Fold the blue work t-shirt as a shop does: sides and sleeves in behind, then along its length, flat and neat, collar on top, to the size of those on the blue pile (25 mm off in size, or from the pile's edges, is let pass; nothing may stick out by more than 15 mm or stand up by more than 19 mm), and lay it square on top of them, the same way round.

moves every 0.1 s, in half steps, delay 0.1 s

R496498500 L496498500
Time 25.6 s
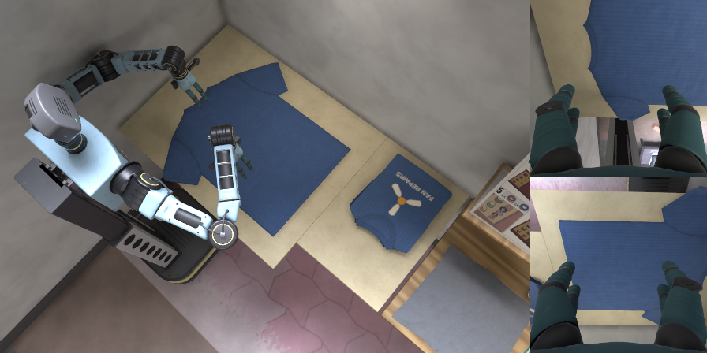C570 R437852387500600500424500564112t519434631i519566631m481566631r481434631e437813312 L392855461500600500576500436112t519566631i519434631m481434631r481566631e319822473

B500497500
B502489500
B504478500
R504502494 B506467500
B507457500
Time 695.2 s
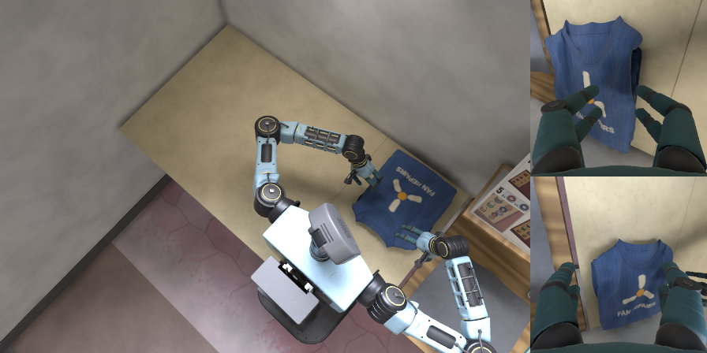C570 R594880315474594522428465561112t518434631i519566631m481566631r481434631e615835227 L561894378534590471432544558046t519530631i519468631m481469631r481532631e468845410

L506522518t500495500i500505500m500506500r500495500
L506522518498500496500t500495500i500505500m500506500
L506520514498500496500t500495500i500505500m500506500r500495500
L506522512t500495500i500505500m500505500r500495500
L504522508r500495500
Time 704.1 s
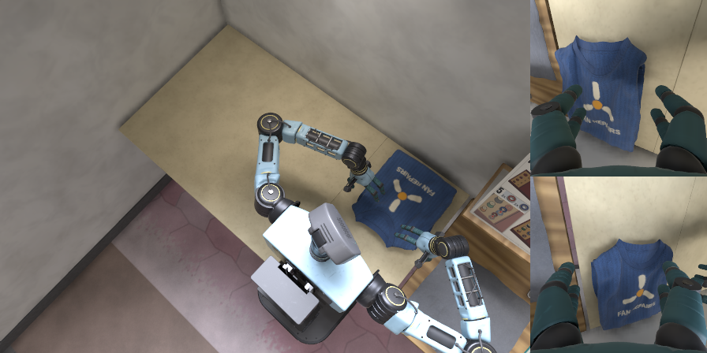C570 R594880315474594522428465561112t518434631i519566631m481566631r481434631e615835227 L558886368530592475430539560098t519557631i519443631m481443631r481556631e471841411

L482478466502500504500t500503500
L480478464502502504500t500504500i500495500m500496500r500505500
L480478464502502504500
L478480462t500504500i500496500m500496500r500504500
L478480462502500504500r500503500
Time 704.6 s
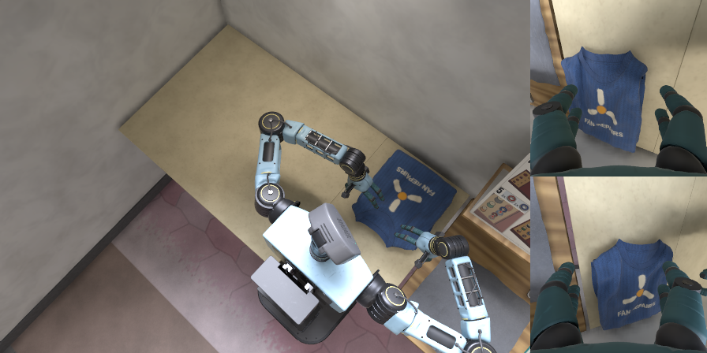C570 R594880315474594522428465561112t518434631i519566631m481566631r481434631e615835227 L555882361528593476429536560110t519563631i519437631m481437631r481563631e473839411

L478482462
L484486472502500502500
hold
hold
hold
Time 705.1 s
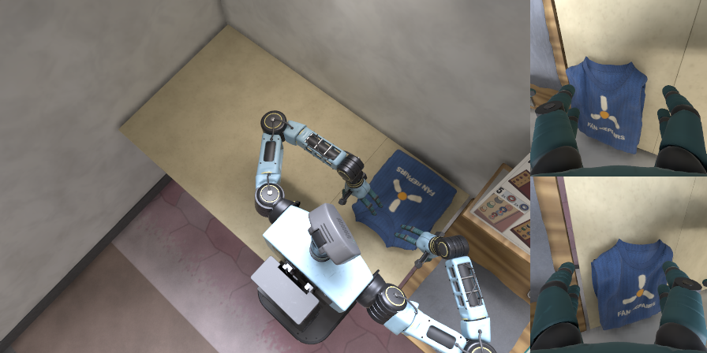C570 R594880315474594522428465561112t518434631i519566631m481566631r481434631e615835227 L551879355526594478429534561112t519566631i519434631m481434631r481566631e475838411

hold
hold
hold
hold
hold
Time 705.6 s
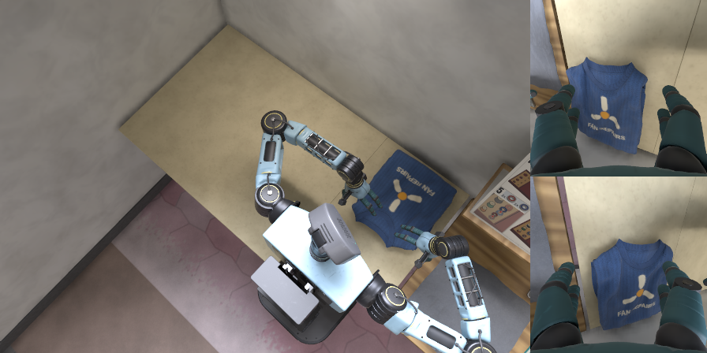C570 R594880315474594522428465561112t518434631i519566631m481566631r481434631e615835227 L551878355526594478429534561112t519566631i519434631m481434631r481566631e475837411

hold
hold
hold
hold
hold
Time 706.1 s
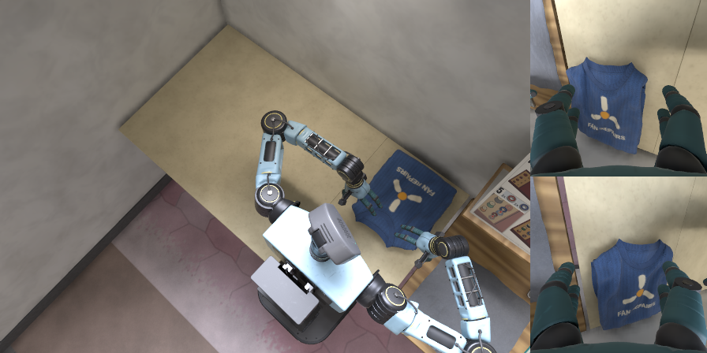C570 R594880315474594522428465561112t518434631i519566631m481566631r481434631e615835227 L551878355526594478429534561112t519566631i519434631m481434631r481566631e475837411

done
